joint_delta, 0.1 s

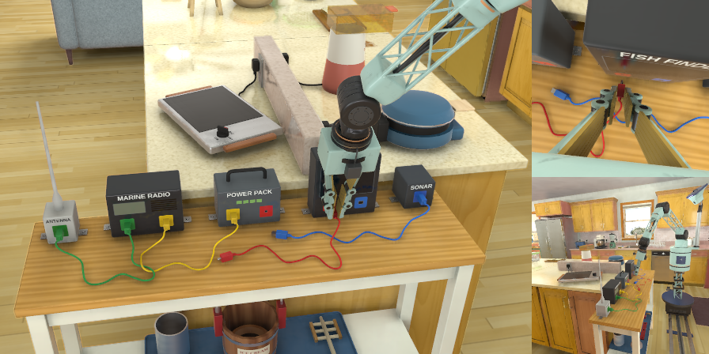R joints 28 57 84 -23 35 81, 826 -513 62, 0 -26 -97, -100 1 0, 14. Torso joints 236. Base. Camera 1235 668 916, -16 -83 -53, -98 19 1

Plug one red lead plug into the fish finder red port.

R501502497501501498486
